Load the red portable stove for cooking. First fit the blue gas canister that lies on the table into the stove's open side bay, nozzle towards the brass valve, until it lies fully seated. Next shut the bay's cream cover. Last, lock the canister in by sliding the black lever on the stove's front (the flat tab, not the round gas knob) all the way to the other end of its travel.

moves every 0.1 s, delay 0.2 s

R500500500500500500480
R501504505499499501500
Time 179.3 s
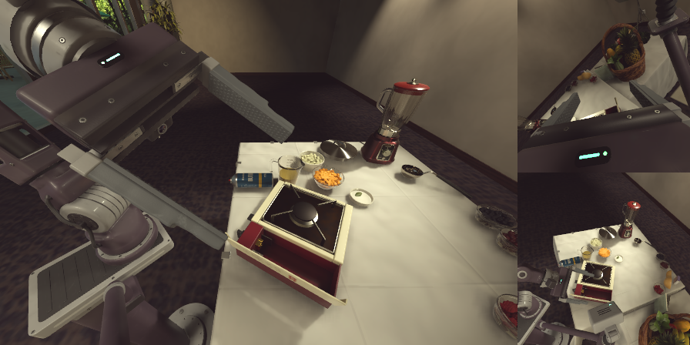C539 R504525277582550471452532418110e387491309

R503509513498497502500
R506516524497495504500
R508523535495493506500
R508528541494491506500e510496507
R508530544494490506500e512495500
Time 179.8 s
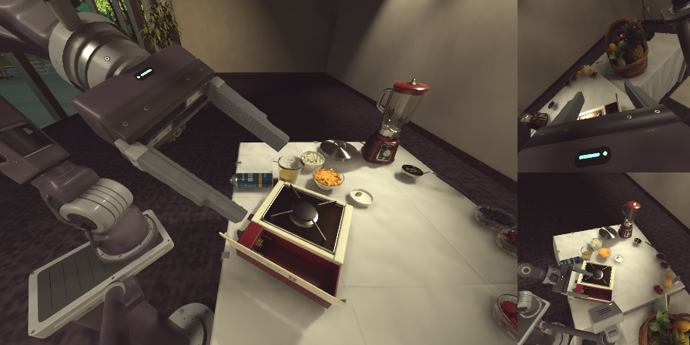C539 R506530285581552473455526415090e389490310

R507530545494491507500e516494496
R506531546494491507500e520493495
R505532546495491506500e523493496
R503532546495491506500
R501532545495491506500
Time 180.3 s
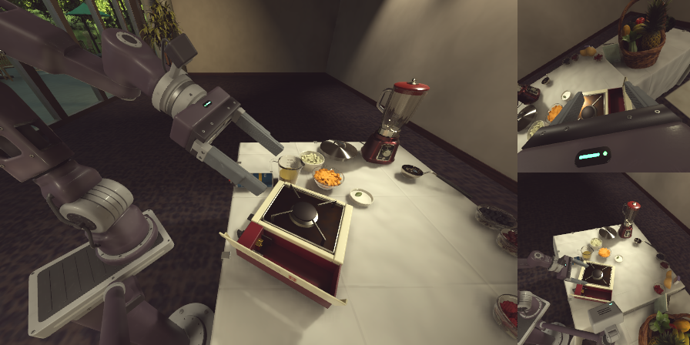C539 R509546308578559478466510406090e396487312

R500532545496492506500
R499532545496492505500
R497532545496493505500
R495532545497493505500
R494532545497494504500
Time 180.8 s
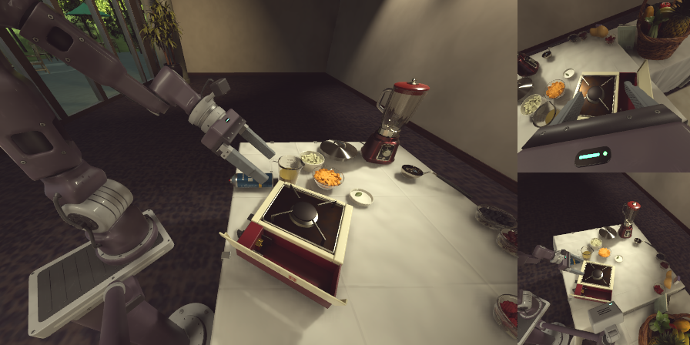C539 R509563332575564483479498402090e416484311

R493533544497494504500
R492532543498494504500
R490532543498495504500
R488532543498496503500
R486532541498496503500
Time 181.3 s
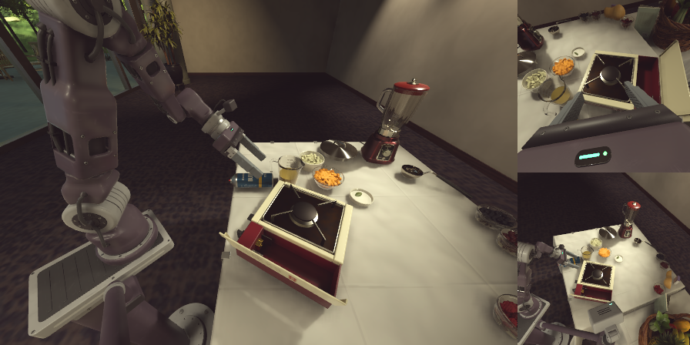C539 R505580356572568486489490401090e449489318

R485532541498496503500
R485531541498497503500
R486532541499497503500e514533540
R487530538499497502500e510532536
R488526534499496502500e504528531
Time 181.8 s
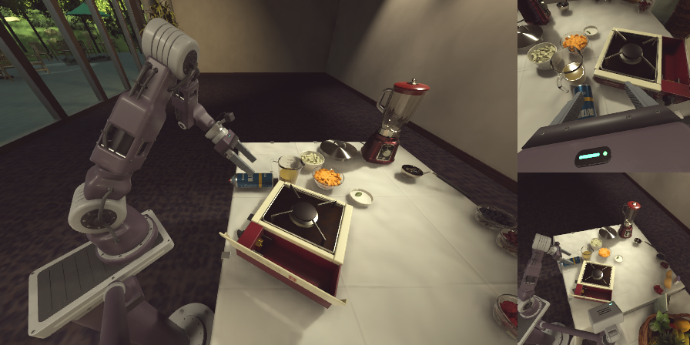C539 R497598379569571486495485401090e465505342

R490521529499497502500e501522524
R492516521500498502500
R495511515
R497508511500498501500
R498504506
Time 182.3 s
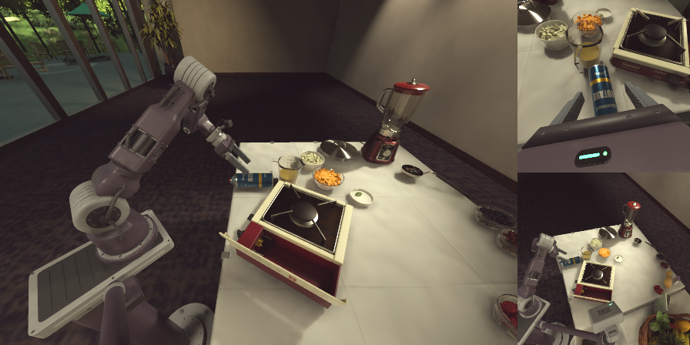C539 R492610394567573487500482402090e467519358

hold
R500500501
hold
hold
R503504499
R507510497500501500492
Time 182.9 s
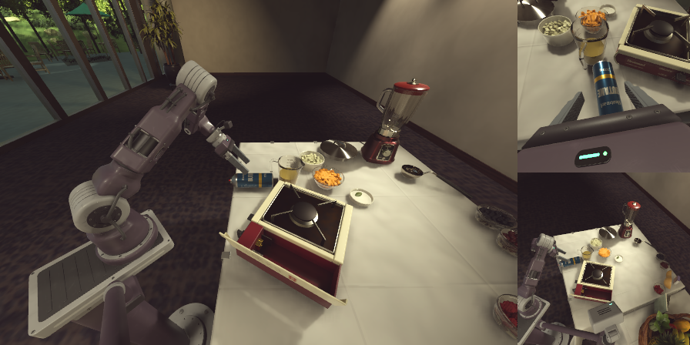C539 R491612396567573488501482402090e466522360

R511517495
R513522494
R512523495
R510520496
R507515497e510513500
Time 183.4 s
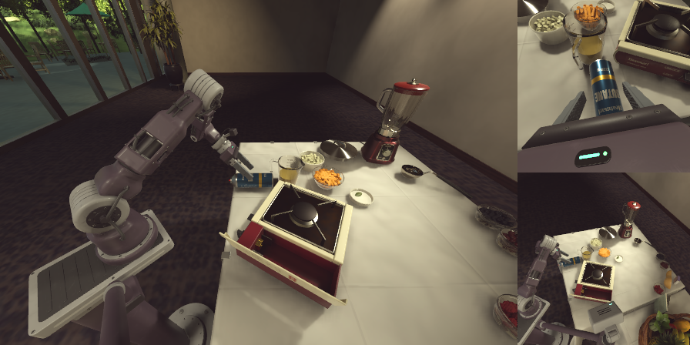C539 R496620394567573487500482402082e470526361

R505512498
R503507499
hold
R500500500
R500500500500500500460
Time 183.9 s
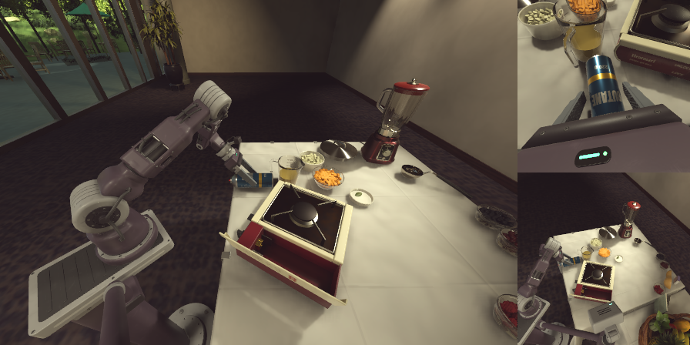C539 R499626393567573487501482402082e474532362

R500500500500500500460
R500500500500500500460
R500500500500500500460
R500500500500500500460
R500500500500500500490
R500500500500500500490
R500500500500500500490
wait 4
R500490500
R500478500
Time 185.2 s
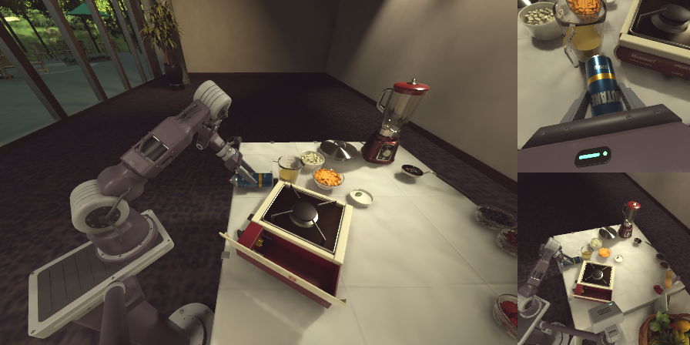C539 R499626393567573487500482402065e474532362

R500463500
R500451499
R502447494500501499500e489464477
R506449485500503499500
R511459471500506499500
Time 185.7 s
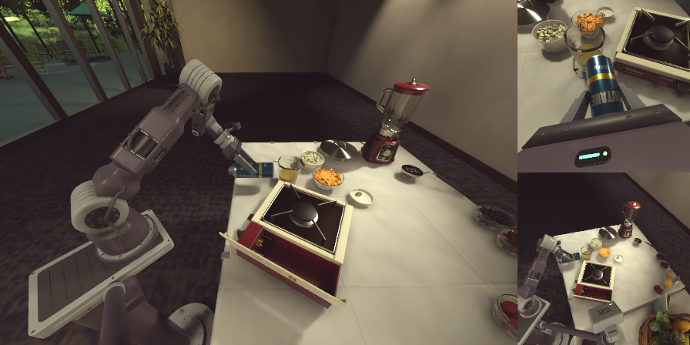C539 R499609393566574487501483402065e470521356

R515472459499508499500
R518485452499509500500
R519494447499509500500e503486469
R519498446498509499500
R519499446498510500500
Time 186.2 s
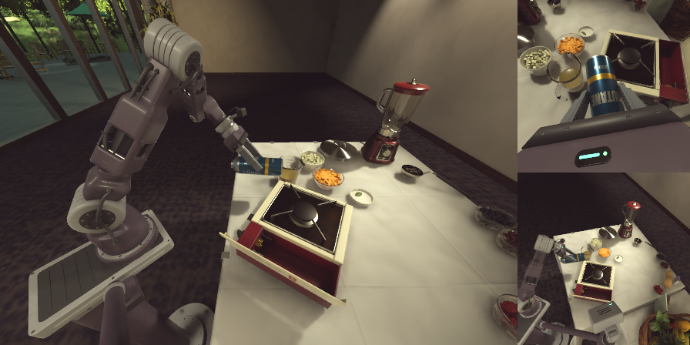C539 R506593373564574480489483402065e467505339

R519499447499510500500
R519499446499510500500
R518499447499509500500
R518499447499509500500e502496474
R518499447499510499500
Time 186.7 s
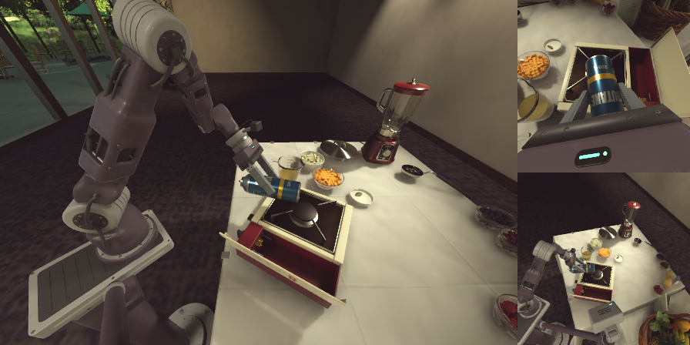C539 R517593344559574468472481406065e467499323

R518498447499510499500
R518498447499509500500
R518499448499509500500
R516503453498508499500
R514507460499507499500e507505489
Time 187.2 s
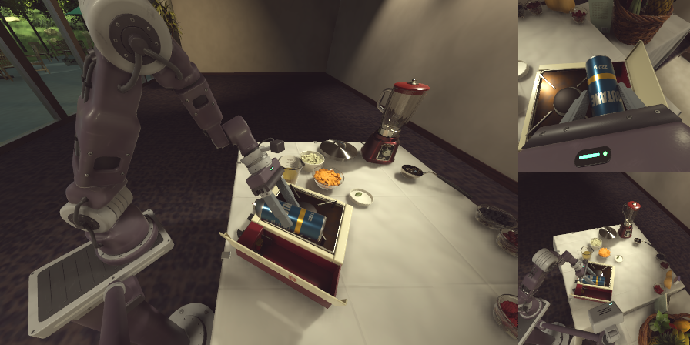C539 R527593315553574458457480412065e467497310

R509511473499505500500e509507495
R505515485
R502515493500501500500
R500511498
R499506500
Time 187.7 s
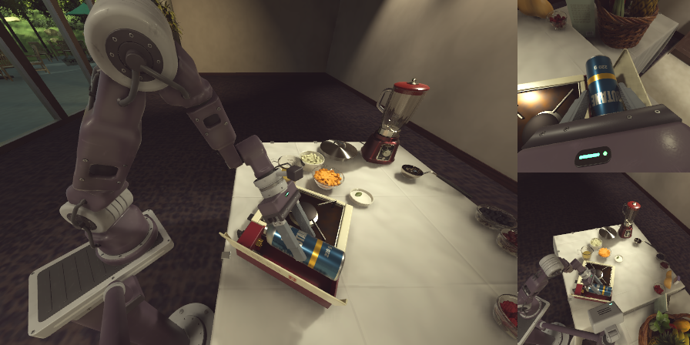C539 R532599299549573452449479417065e472500304

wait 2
R500499500
R500500500
R500507499
R499515499
R499520499
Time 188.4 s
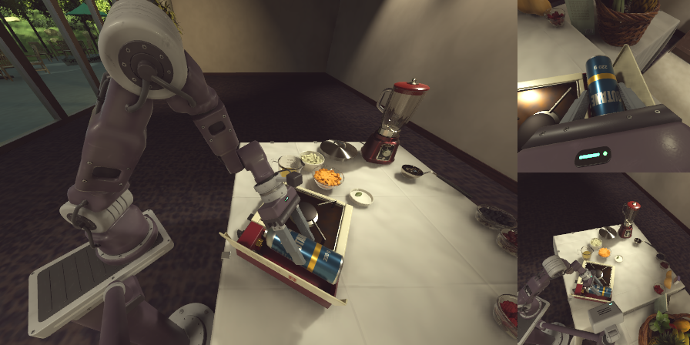C539 R532602299549573452448479417065e474502303

R499521499
R499518499
R499514500500500500500
R499510500
R499507500500500500510
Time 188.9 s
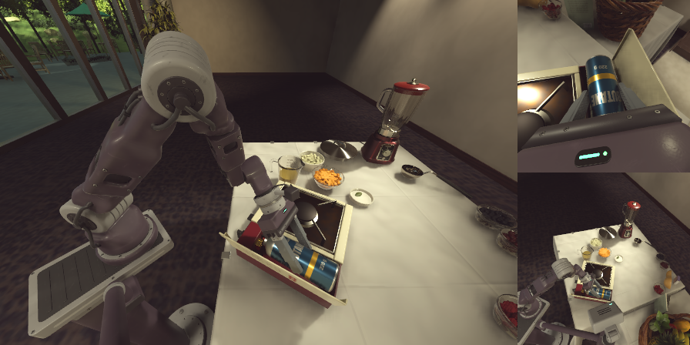C539 R532612298549573452448479417065e482509302

R500504500500500500504
R500501500
hold
hold
hold
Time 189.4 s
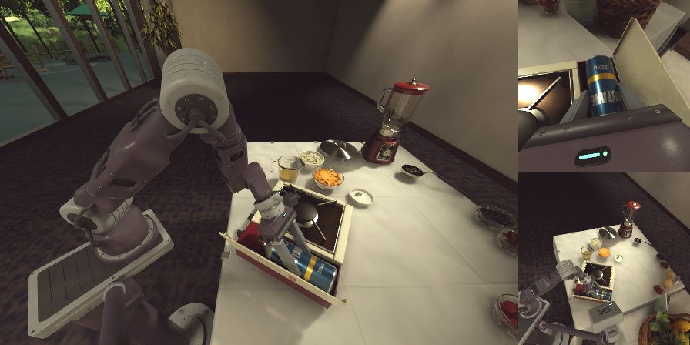C539 R532616298549573451448479417070e484512302

hold
hold
hold
hold
hold
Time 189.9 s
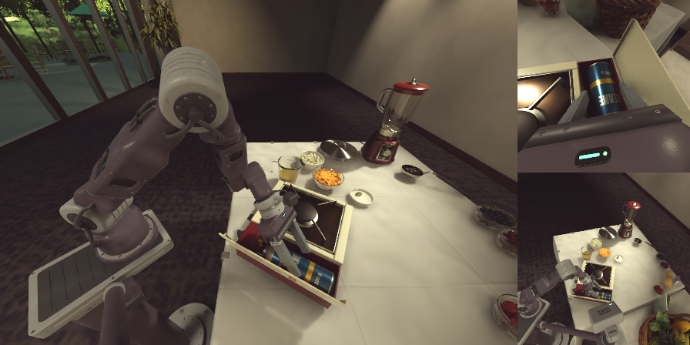C539 R532615298549573452448479417069e484512302

hold
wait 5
R500500501500497500475
R500501502500495500500
R501501503504497498500
R502500504508499496500e495495494
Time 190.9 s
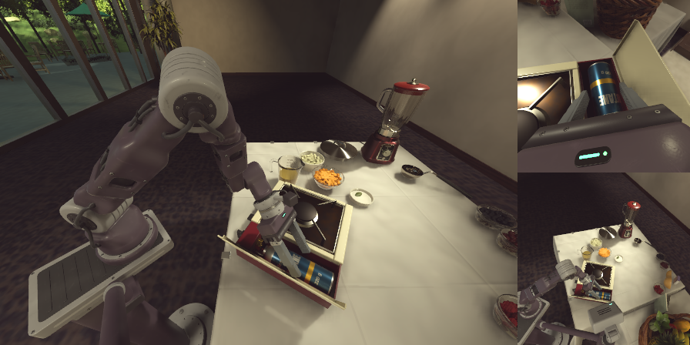C539 R532615298549573452449479416069e484512302

R503499505508499495500e494494497
R501501504507500496500e496497497
R501502502
R500502501502500500511
hold
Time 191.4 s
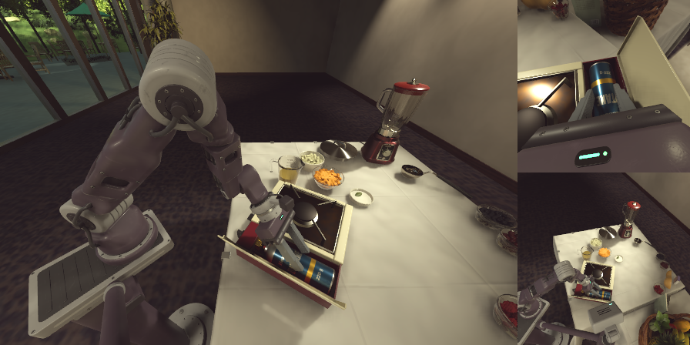C539 R533615300556574461451491413044e482510299

hold
hold
hold
hold
hold
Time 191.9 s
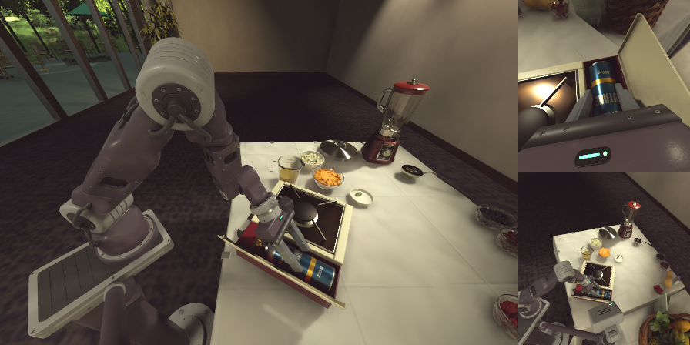C539 R532616300556574463451493413055e482510299

hold
R500498499
R500495498e495494505
R499490499e489488510
R499484500
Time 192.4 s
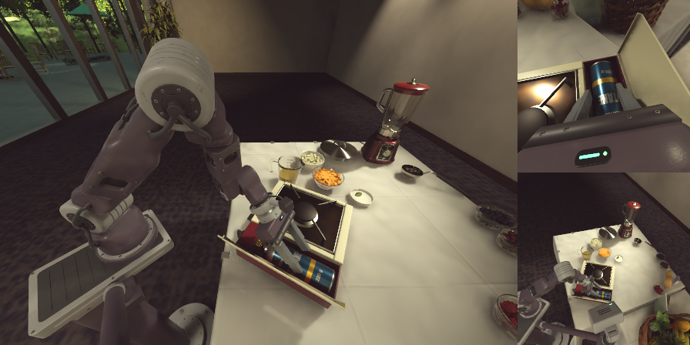C539 R532615300556574463451493413055e482510299

R500484500
R500486500
R500489500
R500492500
R501496500
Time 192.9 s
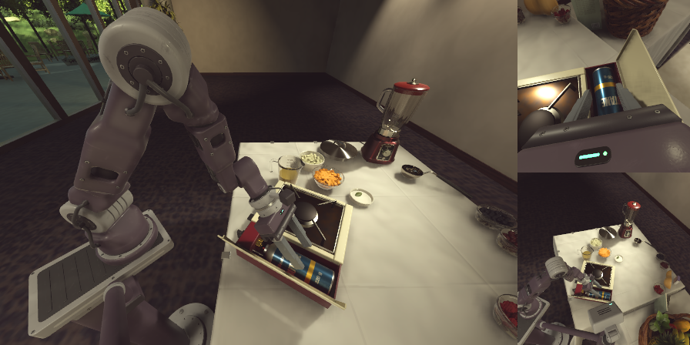C539 R532608300556574463451493413055e475503302

hold
hold
hold
R500500500497501501500
R500499500494502503500
R500497499493503504500
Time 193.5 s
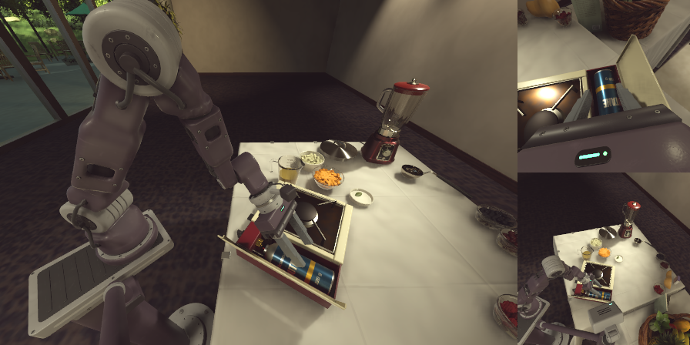C539 R532606300556574463451493413055e473502302

R501494499494502504460
R503484497498501501460
R504472493503500497460
R506462487508498494500
R506457480509497493464e454474488
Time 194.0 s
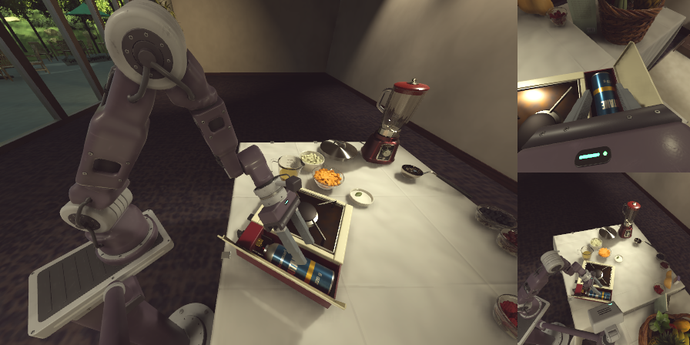C539 R533602299551573454449483416055e472500308

R502465468507498494500e459480493
R498476458505499496500e469487491
R494487451e480493487
R492496451e490498484
R492509461e503502485
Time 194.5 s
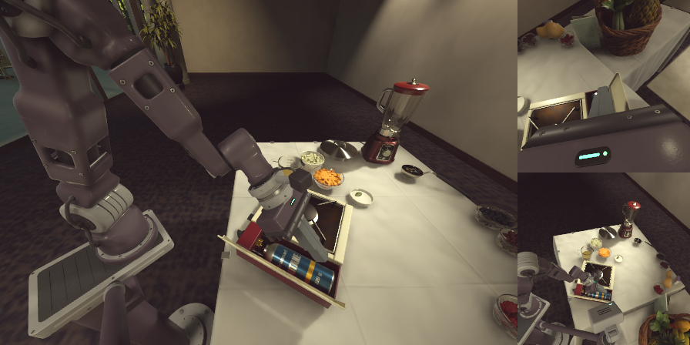C539 R535584285559573466451499413000e452489302

R495520474e514507489
R499527490
R503529503
R508519515
R513508524
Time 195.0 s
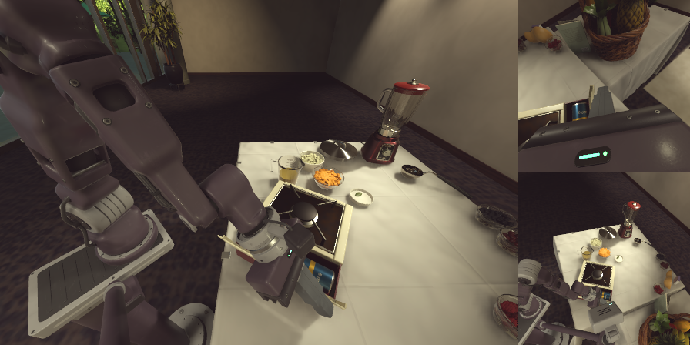C539 R532590268559573466451500413000e455491295

R515501528
R516500529
R516503528
R515508527e514508514
R514514525e518511511
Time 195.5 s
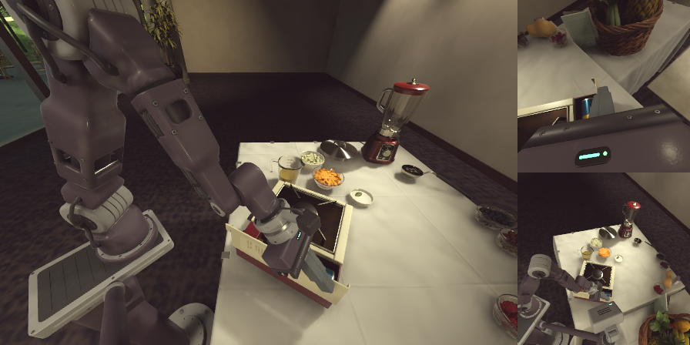C539 R538595280559573466451500413000e463495302

R513519522e520514511
R510522518e521515508
R507522513e519515504
R504520508e516513501
R502516505e512510499
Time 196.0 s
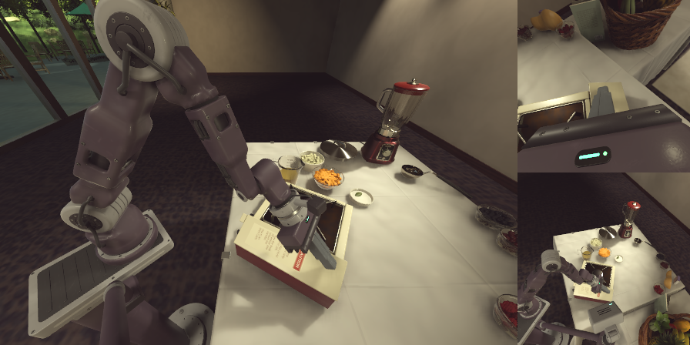C539 R546604292559573466450499413000e473501310

R501508502e506505498
Re502501499
hold
hold
R495494505
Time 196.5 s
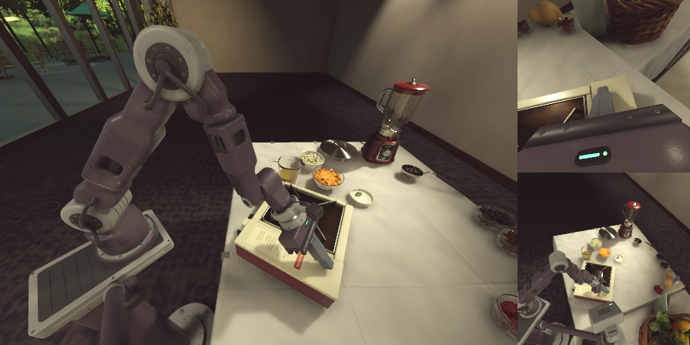C539 R547610294559573466451500413000e478506310

R488487511
R478485519500501499500
R470486527500502499500
R464492532499503499500
R461498534499504499500
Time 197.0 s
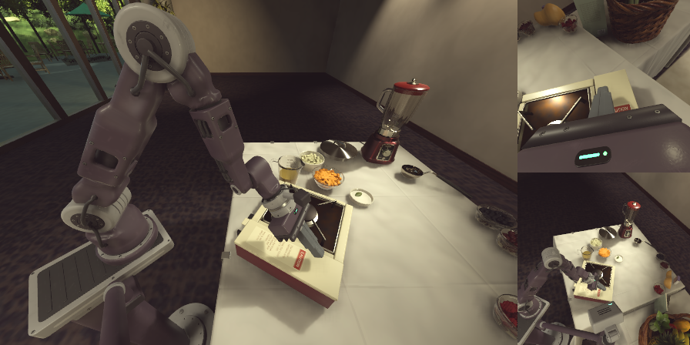C539 R540605301560572466450500413000e473502313

R461501534498505499500
R460501534498505499500
R459501533498505499500
R459501534499505499500
R460501534499505499500
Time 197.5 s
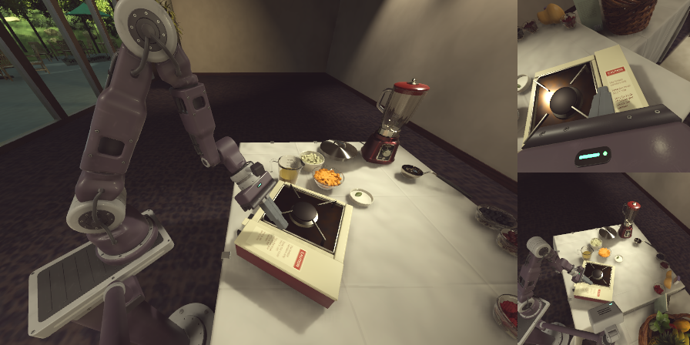C539 R519604319559570460444500417000e463498329

R461502534498504499500
R465506530498504499500
R470511525499504499500
R482518515
R492523507
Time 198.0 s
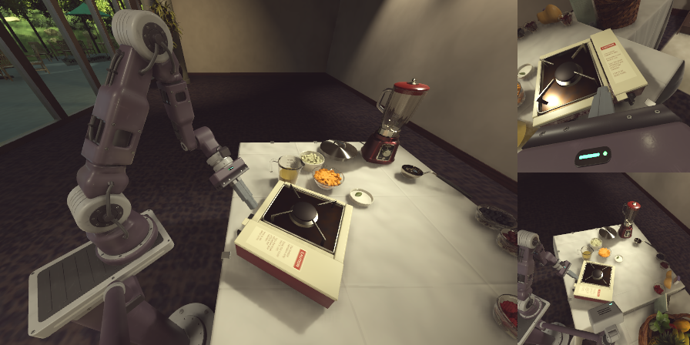C539 R498605336558567454438500422000e452500346

R498520502500501501500
R500515500
R501509500
hold
hold
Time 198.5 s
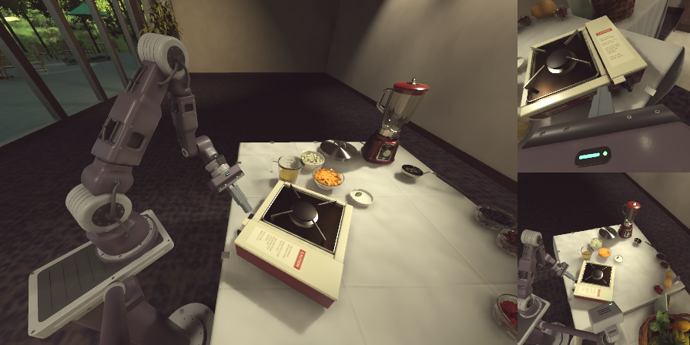C539 R495615339557567453436500423000e454508356

hold
R501506499
R502512498
R502514499
R501513500
R500513500
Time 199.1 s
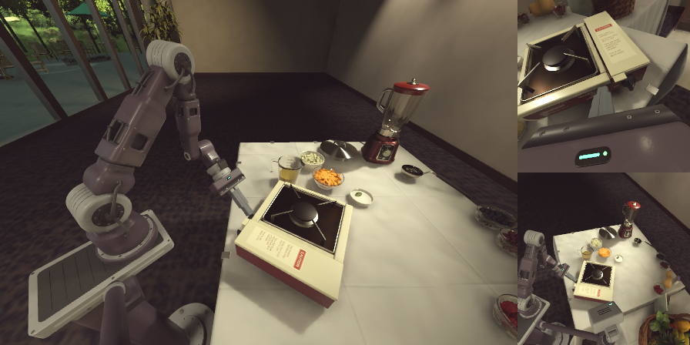C539 R496618338557567453436500423000e456511357

R500514500
R500512500
R501509500
hold
hold
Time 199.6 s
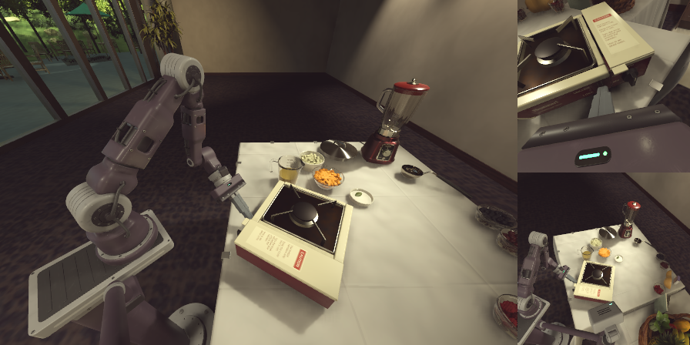C539 R496624339558567453436500423000e459517361

R496496502
R491487505500500501540
R487473507501500501540
R486463509501500501540
R487460508501500502540
R489462506501500502540
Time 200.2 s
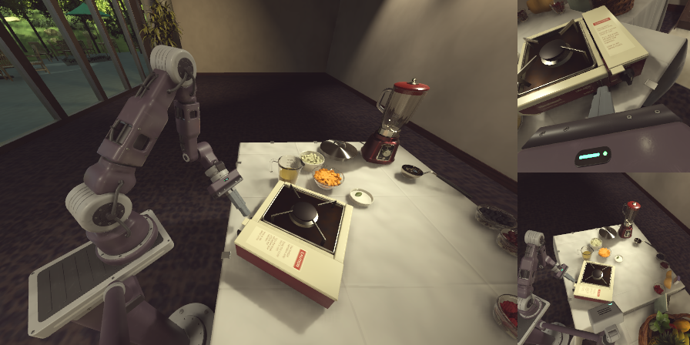C539 R493618341557568453436500423000e454511359

R491468505501500501540
R494477503501501501536
R497488501500501501500
hold
hold
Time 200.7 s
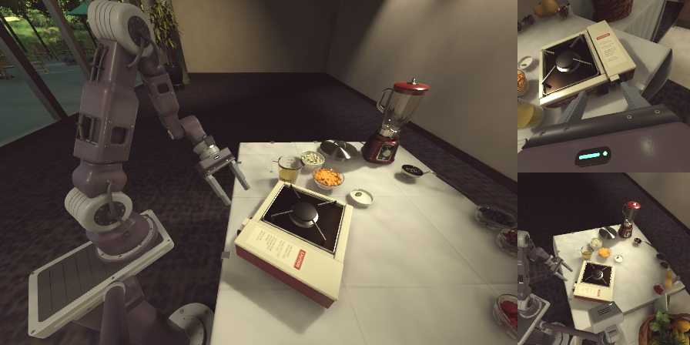C539 R487600344555571456437500423080e443497346

hold
hold
hold
hold
hold
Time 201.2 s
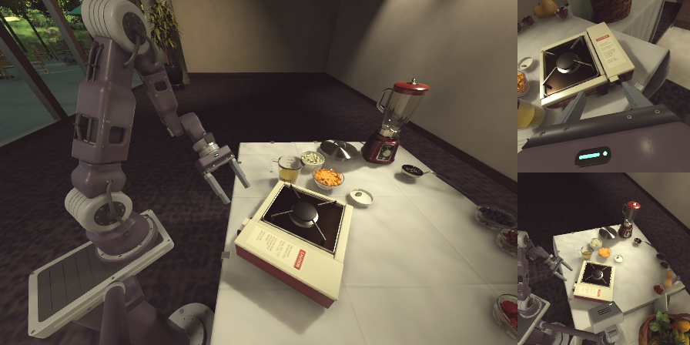C539 R487599344554571455436500423080e442496345

hold
hold
hold
hold
hold
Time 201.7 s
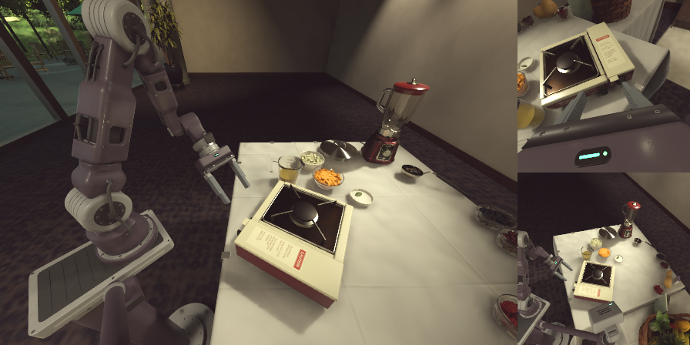C539 R487599344554571455436500423080e442496345

done
